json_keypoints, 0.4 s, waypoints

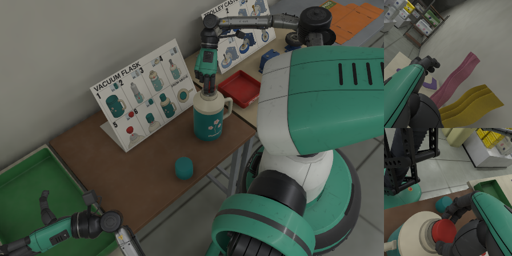R 377 -340 267, 2 -1 -100, -31 95 -2, 35, tips 14 22 124, 24 71 125, 5 73 125, -10 43 56, -22 42 51. L 540 380 404, 100 1 -3, 0 -99 -15, 96, tips 15 37 106, 21 -129 107, 4 -130 108, -12 -131 105, -31 -125 83. Base. Camera 22 471 1130, 29 -55 -78, -89 -46 -2
{"right": {"points": [374.8, -338.5, 387.4, 385.7, -366.1, 267.9, 368.4, -313.8, 266.9], "thumb": [14.4, 22.0, 124.3], "index": [23.8, 71.3, 125.0], "middle": [5.4, 72.8, 124.8], "ring": [-9.8, 42.9, 55.7], "little": [-21.9, 42.0, 51.2]}, "left": {"points": [420.1, 379.5, 406.9, 540.2, 322.8, 395.3, 540.0, 437.6, 412.2], "thumb": [14.8, 36.7, 106.4], "index": [21.2, -129.5, 106.8], "middle": [3.8, -130.0, 108.3], "ring": [-12.5, -130.8, 104.8], "little": [-30.7, -125.0, 83.2]}, "base": [0.0, 0.0, 0.000]}

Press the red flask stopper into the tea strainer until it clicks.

{"right": {"points": [376.3, -338.9, 385.6, 386.3, -367.4, 265.9, 368.1, -312.5, 265.3], "thumb": [14.4, 19.8, 124.5], "index": [24.0, 73.2, 125.1], "middle": [5.4, 73.8, 124.8], "ring": [-10.1, 43.4, 55.3], "little": [-21.2, 41.0, 50.9]}, "left": {"points": [420.7, 379.8, 406.7, 540.8, 323.1, 395.1, 540.6, 437.8, 412.0], "thumb": [14.7, 36.8, 106.2], "index": [21.1, -129.5, 106.7], "middle": [3.9, -130.0, 108.3], "ring": [-12.4, -130.1, 105.6], "little": [-30.7, -125.0, 83.1]}}
